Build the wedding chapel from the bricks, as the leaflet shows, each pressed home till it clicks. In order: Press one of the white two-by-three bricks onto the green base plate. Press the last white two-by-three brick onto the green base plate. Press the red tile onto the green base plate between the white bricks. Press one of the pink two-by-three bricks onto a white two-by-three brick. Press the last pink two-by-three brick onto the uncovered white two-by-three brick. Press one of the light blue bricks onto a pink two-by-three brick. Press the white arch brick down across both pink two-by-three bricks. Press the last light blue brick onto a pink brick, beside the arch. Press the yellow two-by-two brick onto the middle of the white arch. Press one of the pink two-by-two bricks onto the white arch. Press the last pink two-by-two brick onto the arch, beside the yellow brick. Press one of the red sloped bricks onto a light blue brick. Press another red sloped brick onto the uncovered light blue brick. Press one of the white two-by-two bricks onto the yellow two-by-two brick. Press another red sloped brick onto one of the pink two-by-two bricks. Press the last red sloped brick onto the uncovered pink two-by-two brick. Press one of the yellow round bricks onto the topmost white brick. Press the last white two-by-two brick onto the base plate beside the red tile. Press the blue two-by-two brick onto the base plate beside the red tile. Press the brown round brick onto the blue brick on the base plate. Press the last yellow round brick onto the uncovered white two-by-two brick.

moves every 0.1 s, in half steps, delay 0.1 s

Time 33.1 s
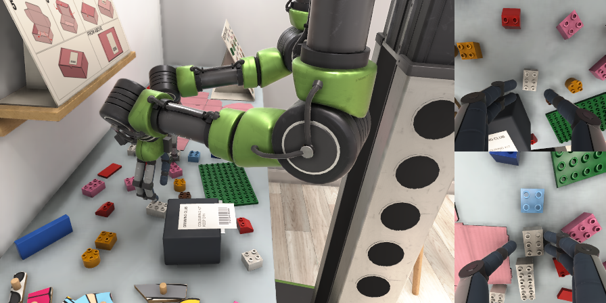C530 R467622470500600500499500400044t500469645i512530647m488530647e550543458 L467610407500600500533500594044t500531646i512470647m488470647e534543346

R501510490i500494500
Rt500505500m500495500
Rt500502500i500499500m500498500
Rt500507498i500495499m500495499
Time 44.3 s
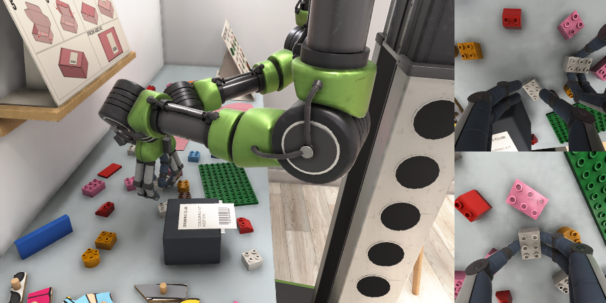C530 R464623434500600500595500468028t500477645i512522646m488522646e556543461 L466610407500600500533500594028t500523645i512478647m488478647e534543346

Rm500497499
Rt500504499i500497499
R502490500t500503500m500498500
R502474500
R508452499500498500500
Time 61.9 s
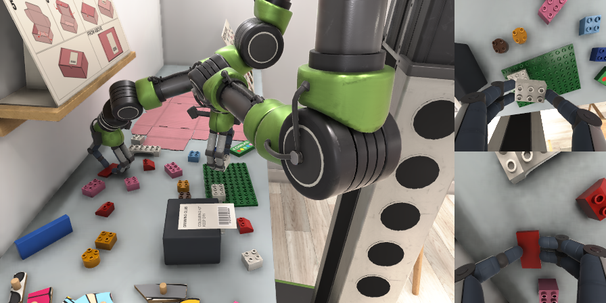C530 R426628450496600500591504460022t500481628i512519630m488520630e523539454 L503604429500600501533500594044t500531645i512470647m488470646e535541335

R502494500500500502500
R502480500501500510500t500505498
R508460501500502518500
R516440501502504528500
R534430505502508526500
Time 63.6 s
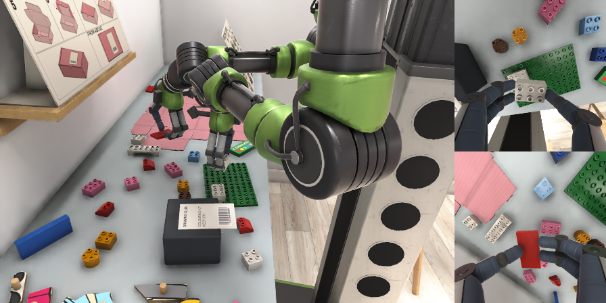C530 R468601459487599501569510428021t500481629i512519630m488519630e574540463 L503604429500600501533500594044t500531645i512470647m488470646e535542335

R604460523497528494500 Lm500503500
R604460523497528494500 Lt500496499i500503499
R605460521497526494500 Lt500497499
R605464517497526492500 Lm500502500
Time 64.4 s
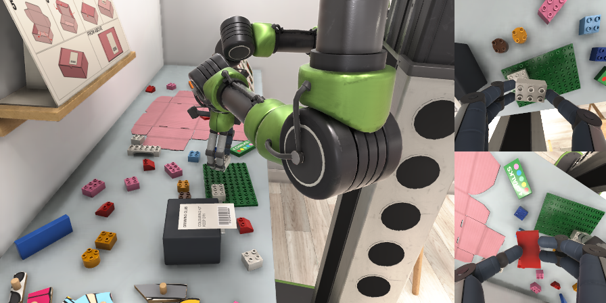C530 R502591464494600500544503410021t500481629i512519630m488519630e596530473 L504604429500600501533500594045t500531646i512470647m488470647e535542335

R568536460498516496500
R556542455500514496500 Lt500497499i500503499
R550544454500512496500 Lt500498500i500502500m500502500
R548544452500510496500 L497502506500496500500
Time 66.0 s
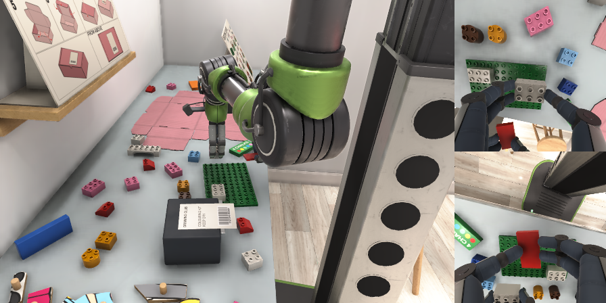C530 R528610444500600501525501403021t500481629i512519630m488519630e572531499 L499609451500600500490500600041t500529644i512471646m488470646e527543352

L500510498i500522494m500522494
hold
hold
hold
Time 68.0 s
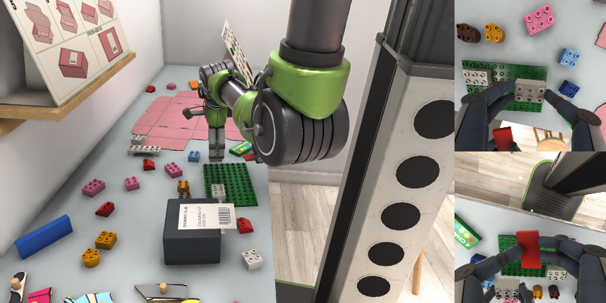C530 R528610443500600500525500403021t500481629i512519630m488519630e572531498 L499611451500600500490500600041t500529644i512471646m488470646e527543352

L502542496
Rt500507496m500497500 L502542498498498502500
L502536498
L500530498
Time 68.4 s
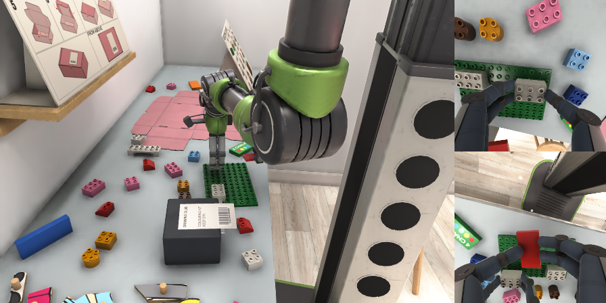C530 R528610443500600500525501403021t500482628i512520631m488520631e572531498 L499618450499600498489502599041t500529644i512471646m488470646e527543353

L500526498
L500522498
L500524498
L502524498
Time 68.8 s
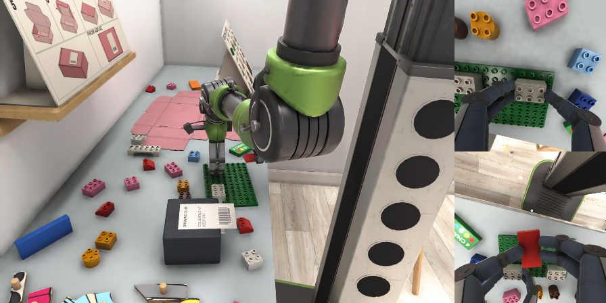C530 R528610443500600501525501403021t500482628i512520631m488520632e572531498 L499621450499600498489502599041t500529644i512470646m488470646e526543354

Rt500505498i500495498m500495498 L502530498
L500534498
L500524496t500475491i500522494
R500500502 L502516496t500475491i500523494m500524494
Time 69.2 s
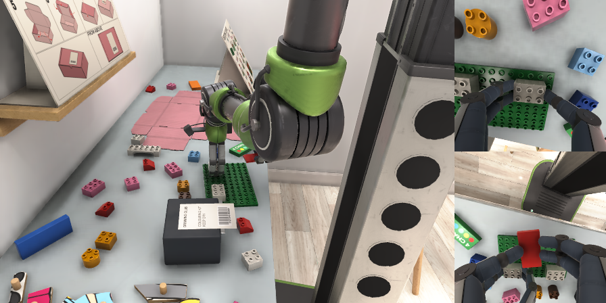C530 R528610443500600501525501403021t500482628i512520631m488520632e572531498 L499623450499600498489502599041t500527644i512469646m488469646e526543355

L502508496t500473490i500525493m500525493
L502502496
L502500496
hold
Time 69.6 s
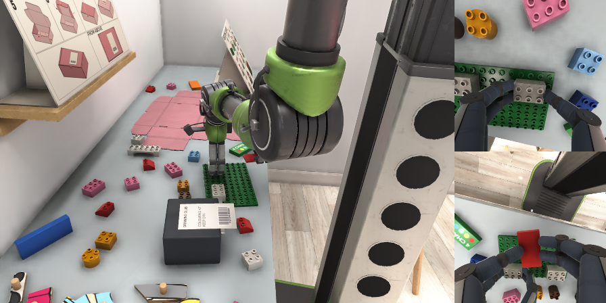C530 R528611444500600500525500403021t500482628i512520631m488520632e572531499 L499622450499600498489502599041t500528644i512469646m488469646e526543355

L502502496
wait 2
Lt500486496i500513497m500513497
Lt500499500i500500501m500501500
Lt500501500i500499500m500499500
Lt500502500i500497500m500497500
Lt500503500i500497500m500496500
Lt500506500i500495500m500495500
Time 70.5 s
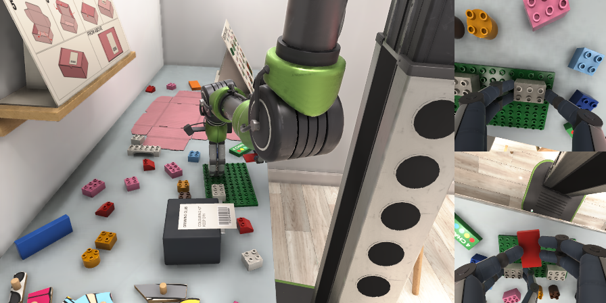C530 R528610444500600501525501403021t500482628i512520631m488520632e572531499 L499622450499600498489502599046t500531644i512467646m488467646e526543355

Lt500508501i500496500m500497500
L500500498t500508501
Lt500504501
Lt500501501
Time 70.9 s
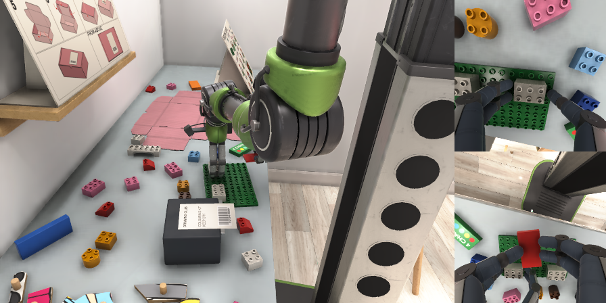C530 R528610444500600500525500403021t500482628i512520631m488520632e572531499 L499623450499600498489502599057t500538645i512464646m488464646e526543355

L500488498502500500500i500498500m500498500
L500470498
R494500495500502500500 L485452493504504502500i500499500m500498501
R481502488500506500500 L457440482507510509500t500501500
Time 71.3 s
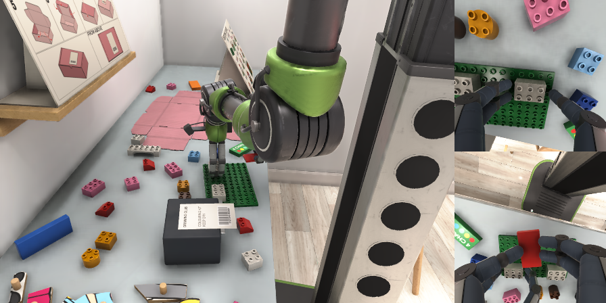C530 R528610444500600500525500403021t500482628i512520631m488520632e572531498 L499620450499600498489501599059t500539646i512462646m488463646e527543353

R462504479500512500500 L421446467509518515500
R443508469500518500500t500504498m500495497 L387464456512524523500
R433508466500520500500 L366482446511528529500
R437508468500518500500 L354492443509530533500
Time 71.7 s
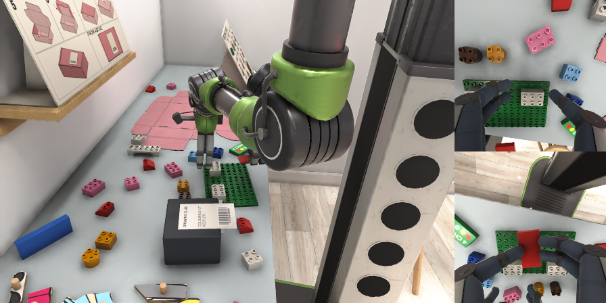C530 R522611440500600500519500402021t500481628i512520631m488520631e573535489 L486612445491600504499496600060t500539646i512462646m488461647e529543349

R454510478500514500500 L351498441507532535500
R473514486 L350498443507532537500
R490518495 L350498443505532537500
R498518498 L350498445505532539500
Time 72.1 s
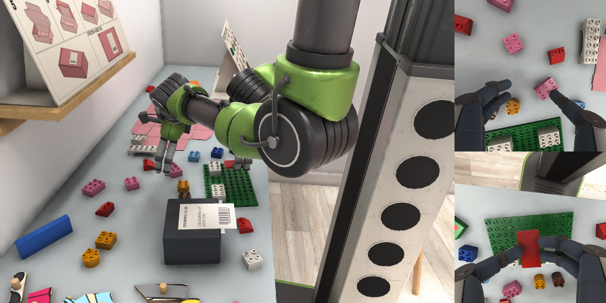C530 R514613437501600500511500401021t500481628i512519631m488519631e571538482 L462612436475596512517492598060t500539646i512462646m488461647e528543349

R500514500 L354498445503530538500
R502510498 L360498448501528536500
L378498451499524532500
R502502498 L401496461500520526500
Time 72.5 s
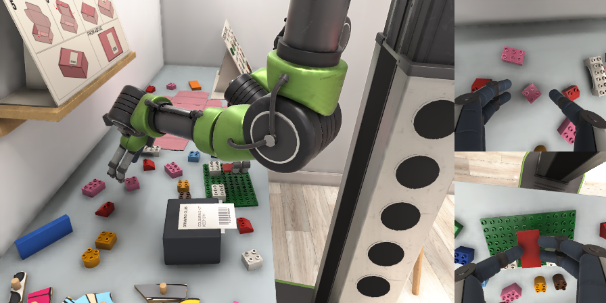C530 R514616437500600500511500401021t500481628i512519631m488519631e570538482 L438612428459589519534496594060t500539646i512462646m488461647e523543353

L434502474498514518500
L465510485
L487516493
L498516498
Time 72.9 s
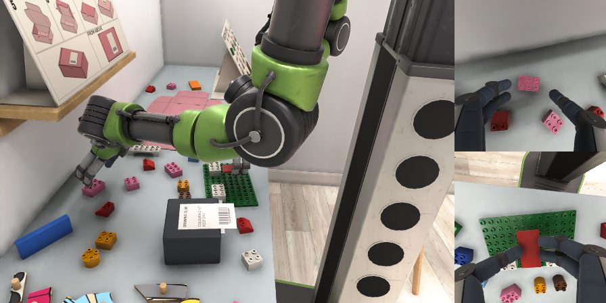C530 R514616437500600500511500401021t500481628i512519631m488519631e570538482 L427613424452585522541500591060t500539646i512462646m488461647e519543355

L502514500
hold
L502504500
hold
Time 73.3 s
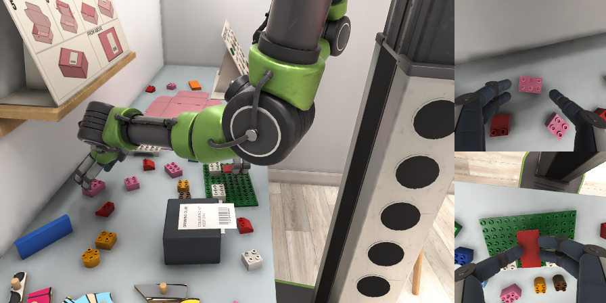C530 R514616437500600500511500401021t500481628i512519631m488519631e570538482 L427615424452585522541500591060t500539646i512462646m488461647e518542355

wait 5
R502500500
hold
hold
R502498500
hold
hold
hold
R502516500502500502500
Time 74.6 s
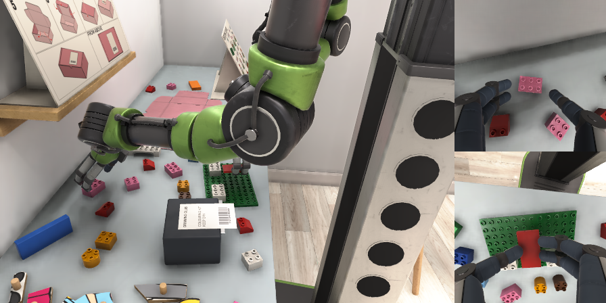C530 R514616437500600500511500401021t500481628i512519631m488519631e571538482 L427615424452585522541500591060t500539646i512462646m488461647e518542355

R502532502504500502500
R500542502
R500540500
R500534500502500502500
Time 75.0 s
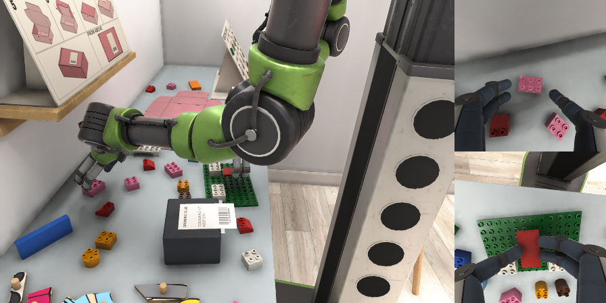C530 R514620437499600502511502401021t500481628i512519631m488519631e569538481 L427615424452585522541500591060t500539646i512462646m488461647e518542355

R502526498
R502520500
R502516500 L502498500
R502510500
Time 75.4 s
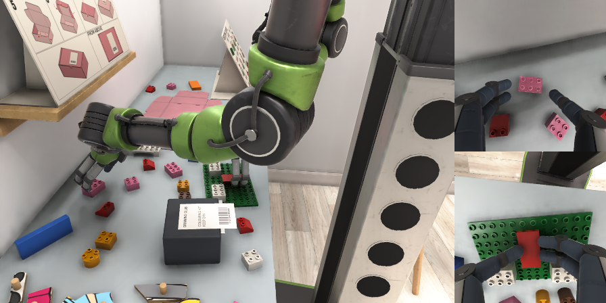C530 R514625437499600502511502401021t500481628i512519631m488519631e568539480 L427615424452585522541500591060t500539646i512462646m488461647e518542355

hold
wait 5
R502496500
R502488500
R502482500
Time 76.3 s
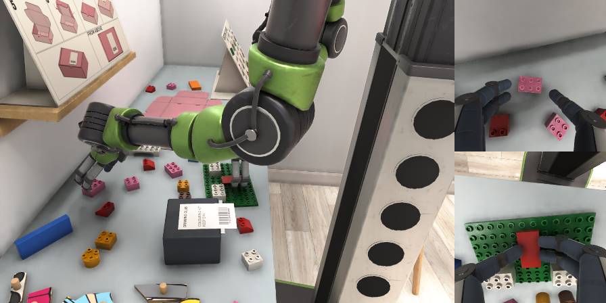C530 R514625437499600502511502401021t500481628i512519631m488519631e568539480 L427615424452585522541500591060t500539646i512462646m488461647e518542355

R502478500
R502486498
R502496498
R502504498
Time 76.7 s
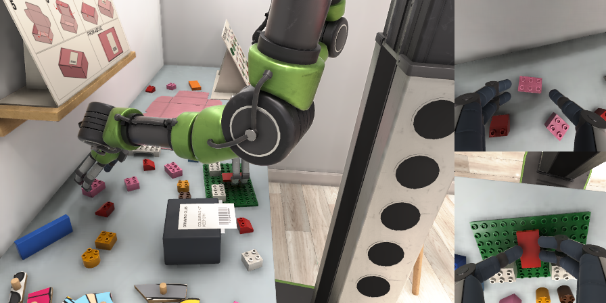C530 R514623437499600502511502401021t500481628i512519631m488519631e569538481 L427615424452585522541500591060t500539646i512462646m488461647e518542355

hold
R502504500
hold
hold
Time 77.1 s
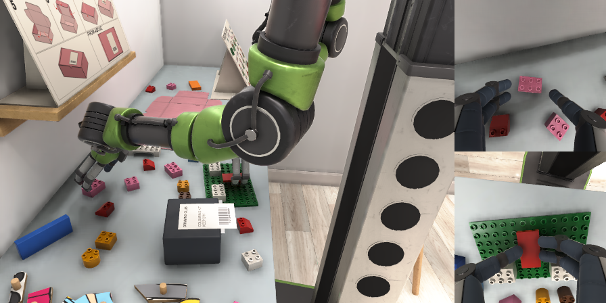C530 R514623437499600502511502401021t500481628i512519631m488519631e568539481 L427615424452585522541500591060t500539646i512462646m488461647e518542355

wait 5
R500504498
R500508496502502498500
R500512496
R500512496
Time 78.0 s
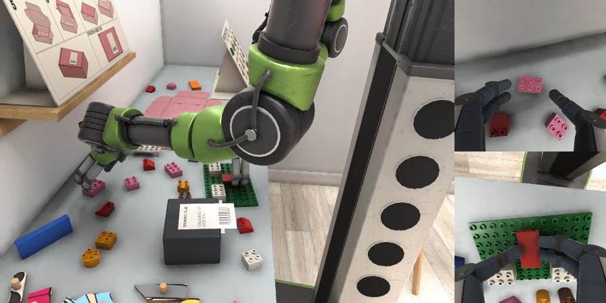C530 R514624437499600503511503401021t500481628i512519631m488519631e568539480 L427615424452585522541500591060t500539646i512462646m488461647e518542355

R502510498
hold
hold
hold
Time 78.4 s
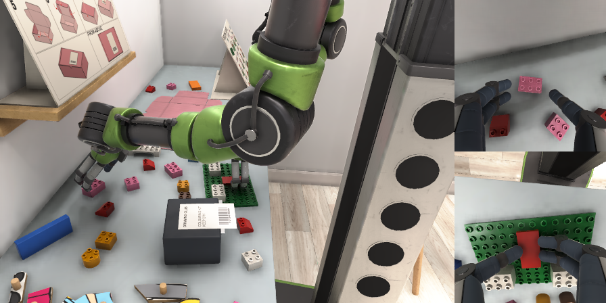C530 R514626437500600503510503401021t500481628i512519630m488519631e567539479 L427615424452585522541500591060t500539646i512462646m488461647e518542355

hold
hold
hold
Rt500502499i500498499m500498499
Rt500501500i500499500m500500501
Rt500498500i500502500m500502500
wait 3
R498496500
R492486499
R490482499t500503501i500495500m500495500
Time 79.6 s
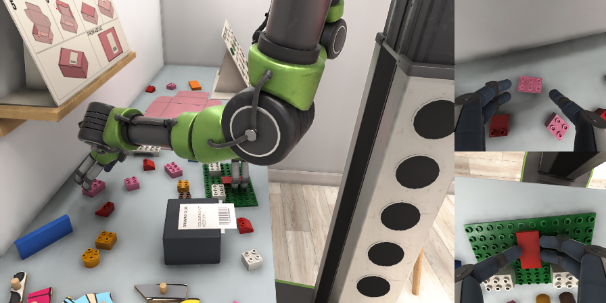C530 R513625437500600503510503401025t500479628i512521630m488521630e567539479 L427615424452585522541500591060t500539646i512462646m488461647e518542355

hold
Rt500504501i500495500m500495500
Rt500504501i500495500m500495500
Rt500504500i500495500m500495500
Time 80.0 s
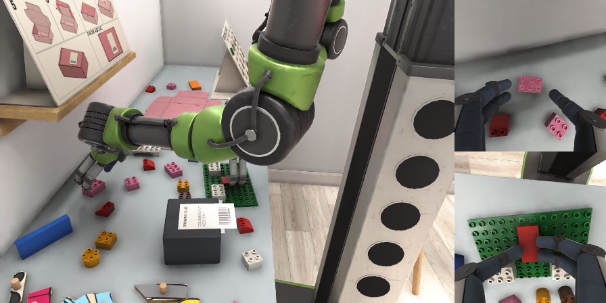C530 R512624437500600503510503401015t500483629i512515630m488516630e568539479 L427615424452585522541500591060t500539646i512462646m488461647e518542355

Rt500501500i500499500m500499500
Rt500504498i500497499m500497499
Rt500502500i500499500m500498500
Rt500503498i500497499m500497499
Rt500506497i500495498m500495498
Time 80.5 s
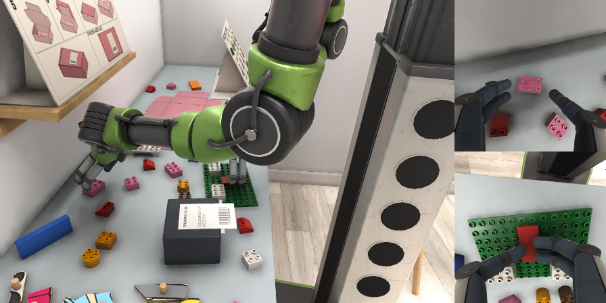C530 R512624437500600503510503401008t500487629i512512630m488512630e568539479 L427615424452585522541500591060t500539646i512462646m488461647e518542355

R502502498t500501500i500499500m500499500
R502510498t500499502i500501501m500501501
R502518498
R502522500
